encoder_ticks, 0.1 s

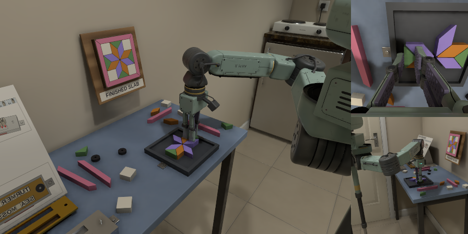R joints 58 95 -78 127 -79 96 -126, 598 39 46, 0 0 -100, -28 96 0, 19. Torso joints 548. Base. Camera 71 487 486, 71 -51 -48, -58 -82 2
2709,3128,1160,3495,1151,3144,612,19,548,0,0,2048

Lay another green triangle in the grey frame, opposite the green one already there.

2709,3129,1161,3494,1152,3145,612,34,548,0,0,2048
